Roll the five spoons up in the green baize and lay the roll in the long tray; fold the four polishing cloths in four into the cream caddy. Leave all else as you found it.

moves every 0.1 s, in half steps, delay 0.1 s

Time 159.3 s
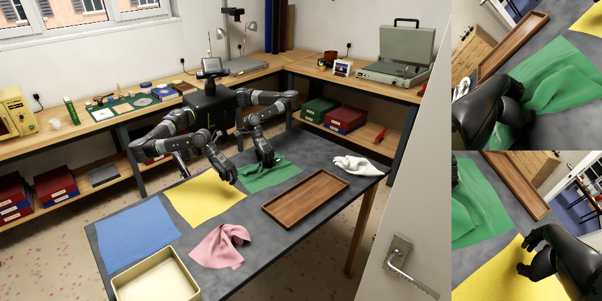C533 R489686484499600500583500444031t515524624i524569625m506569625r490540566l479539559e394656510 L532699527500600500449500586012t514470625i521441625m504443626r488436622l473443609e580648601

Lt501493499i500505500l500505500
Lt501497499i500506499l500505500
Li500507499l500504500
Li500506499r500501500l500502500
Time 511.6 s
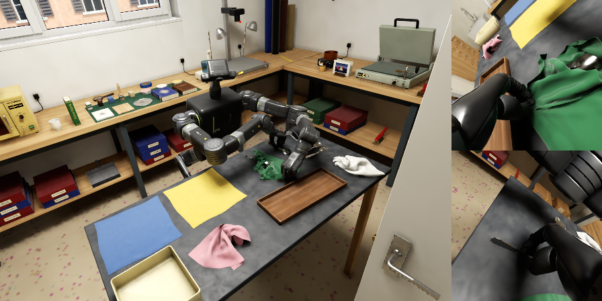C533 R557699566500600499590500544007t513537624i522558625m507559625r490543556l478542551e478660502 L559700498499600499581501559000t516450622i525449624m506451624r490457556l478458551e586663585

Rt501490501r500499504l501498506
Rm500503501r500498507
Ri501502501l501499502
Rr500499504l500500502
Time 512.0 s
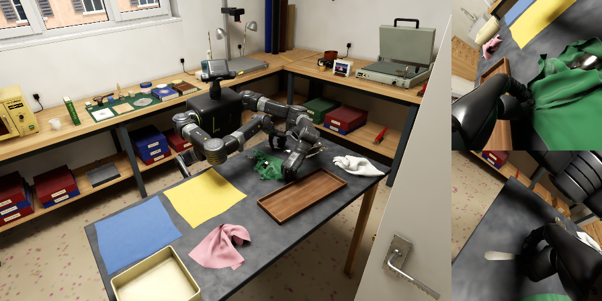C533 R557699566500600499590500544030t514525624i523568625m507570625r490540563l478540558e478660502 L559700498499600499581501559000t516450622i525449624m506451624r490457556l478458551e586663585

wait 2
Rr500500501
Rl501499501
R500496500
R500492500
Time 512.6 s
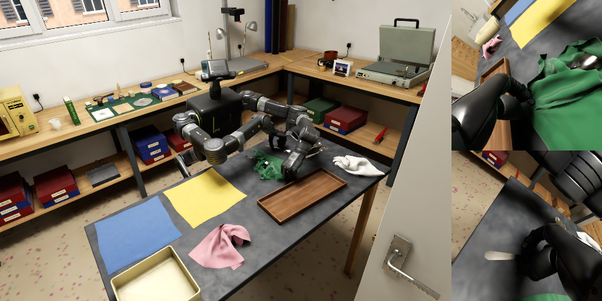C533 R557699566500600499590500544030t514524625i524570626m506569626r490540566l479539560e478660502 L559700498499600499581501559000t516450622i525449624m506451624r490457556l478458551e586663585

R498486499
R497480501502500501500
R497474501
R498472499
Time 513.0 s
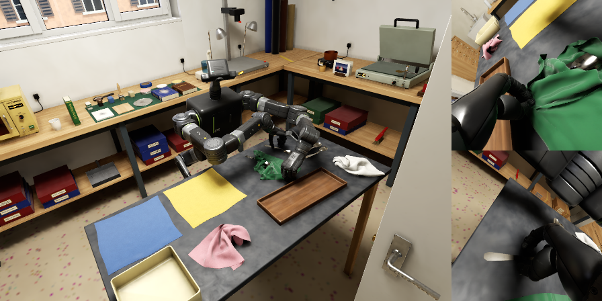C533 R557696566500600500590500544030t514524625i524570626m506569626r490540566l479539560e478659502 L559700498499600499581501559000t516450622i525449624m506451624r490457556l478458551e586663585

R496472499
R495472496
R489472489500498500500
R481476478
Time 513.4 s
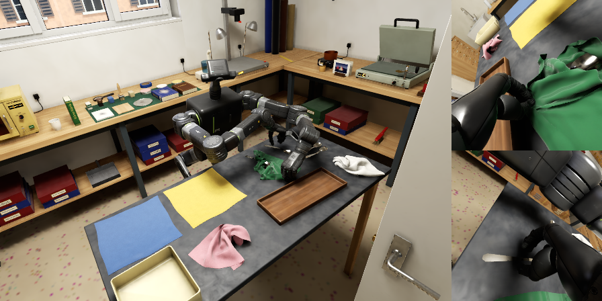C533 R556691566500600500590500544030t514524625i524570626m506569626r490540566l479539560e478657502 L559700498499600499581501559000t516450622i525449624m506451624r490457556l478458551e586663585

R470480465500496500500
R461482455
R457482450502496501500
R455484449500496500500
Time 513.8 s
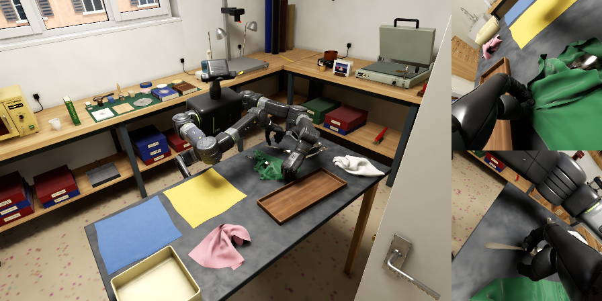C533 R549687557500600500589500546030t514524625i524570626m506569626r490540566l479539560e469656497 L559700498499600499581501559000t516450622i525450624m506451624r490457556l478458551e586663585

R456484447500496500500e442496474
R453484448500496500500
R454482446500496500500
R453484448499494502500
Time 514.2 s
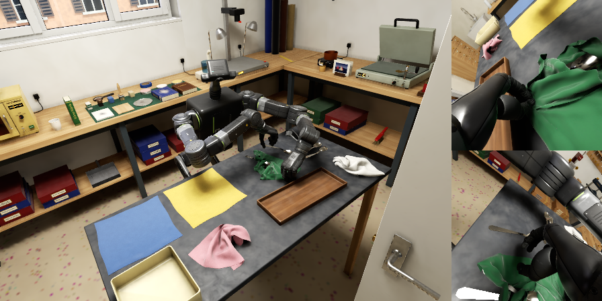C533 R540684547501600500588499548030t514524625i524570626m506569626r490540566l479539560e457656492 L559700498499600499581501559000t516450622i525450624m506451624r490457556l478458551e586663585

R456486447
R456486447499496502500
R458490448500494500500
R460492448502494501500
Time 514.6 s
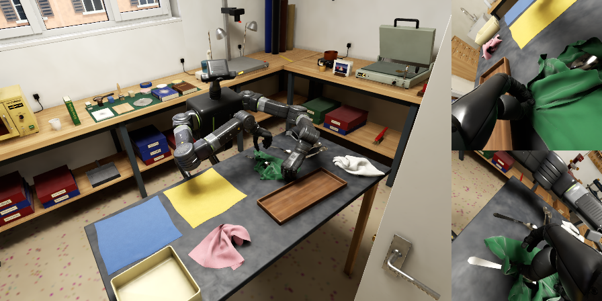C533 R532682538500600500586500551030t514524625i524570626m506569626r490540566l479539560e448657490 L559700498500600499581501559000t516450622i525450624m506451624r490457556l478458551e586663585

R463496450502494501500
R468498449500494500500 L502512501
R469502452499492502500e458504497
R469502452499492502500
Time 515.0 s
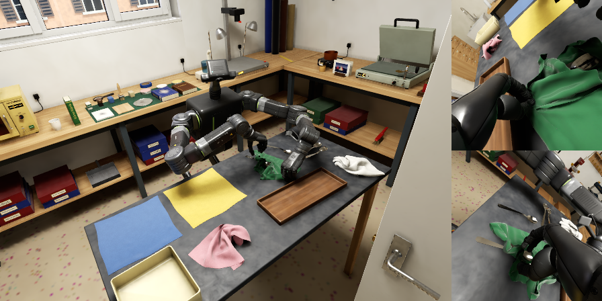C533 R525681528500600501584499555030t514524625i524570626m506569626r490540566l479539560e438659489 L559700498500600500581501559000t516450622i525450624m506451624r490457556l478458551e586663585

R472502455500494500500
R476502461500494500500
R483502472
R489500483 L501514503
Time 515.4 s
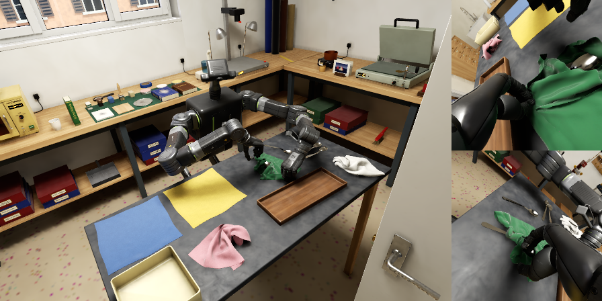C533 R520682519500600501581500558030t514524625i524570626m506569626r490540566l479539560e431660488 L559700498500600500581500559000t516450622i524450624m506451624r490457556l478458551e586663585

hold
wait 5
R501498503
hold
hold
